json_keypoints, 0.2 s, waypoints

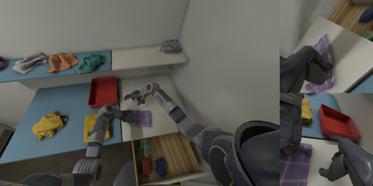R 562 -59 838, -6 4 -100, 53 85 0, 96, tips 14 21 124, 25 135 106, 4 142 112, -12 71 122, -28 105 102. L 446 3 777, 16 -9 -98, 17 98 -6, 0, tips 13 -33 124, 17 -47 124, 4 -46 125, -12 -47 122, -27 -49 109. Base. Head -10 52. Camera 113 -18 1549, 60 -10 -79, -17 -98 0
{"right": {"points": [568.8, -64.3, 957.7, 530.6, -108.2, 837.8, 592.5, -10.0, 838.3], "thumb": [14.4, 21.1, 124.1], "index": [25.1, 134.8, 106.0], "middle": [4.2, 142.5, 111.7], "ring": [-12.5, 71.5, 121.9], "little": [-28.3, 104.6, 102.1]}, "left": {"points": [427.4, 14.5, 895.4, 448.0, 13.2, 776.7, 444.5, -6.4, 778.0], "thumb": [13.2, -32.8, 123.8], "index": [17.4, -47.3, 124.2], "middle": [3.7, -46.2, 125.5], "ring": [-12.4, -46.6, 121.9], "little": [-27.1, -49.3, 109.5]}, "base": [0.0, 0.0, 0.000], "head": [-0.174, 0.906]}

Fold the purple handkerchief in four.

{"right": {"points": [561.8, -81.0, 956.1, 517.6, -119.4, 836.5, 590.8, -29.8, 836.6], "thumb": [14.5, 21.4, 123.8], "index": [25.0, 134.9, 106.0], "middle": [4.3, 142.4, 111.8], "ring": [-12.6, 71.3, 121.9], "little": [-28.3, 104.7, 102.2]}, "left": {"points": [427.5, 14.6, 894.8, 448.0, 13.4, 776.2, 444.5, -6.3, 777.4], "thumb": [17.2, -51.6, 117.4], "index": [19.5, -36.0, 119.4], "middle": [4.4, -40.6, 122.7], "ring": [-12.4, -47.1, 121.6], "little": [-27.1, -49.2, 109.5]}, "base": [0.3, -0.6, 0.000]}
